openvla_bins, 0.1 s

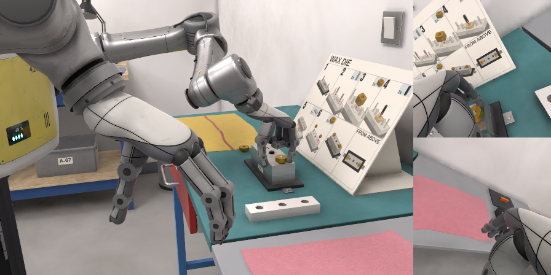R -42 88 472, 4 95 31, 96 5 -28, 104, tips 9 -10 133, 25 112 135, 7 113 135, -11 113 131. L 164 51 975, 4 95 31, -90 17 -40, 29, tips 14 -20 134, 18 -84 136, 7 -47 80, -11 -43 71. Base. Camera 1278, -4 -95 -31

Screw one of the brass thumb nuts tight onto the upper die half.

128 128 128 128 128 128 255 128 128 128 128 128 128 128 128 128 128 128 128 126 128 127 128 128 128 54 128 128 128 128 128 128 128 128 128 128 128 128 128 128 128
